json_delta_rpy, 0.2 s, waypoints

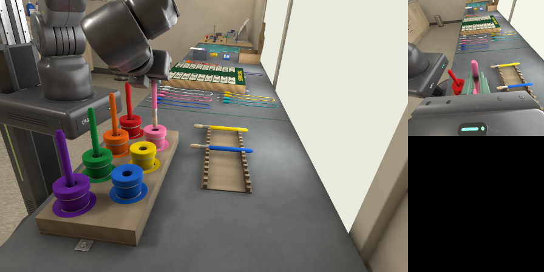R 412 -98 222, -17 85 -50, 98 20 0, 11. Camera 693 -635 382, -23 86 -46, 95 30 7

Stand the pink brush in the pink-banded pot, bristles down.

{"arm": {"position": {"x": 0.1, "y": -0.1, "z": -23.5}, "grip": 0.09}}
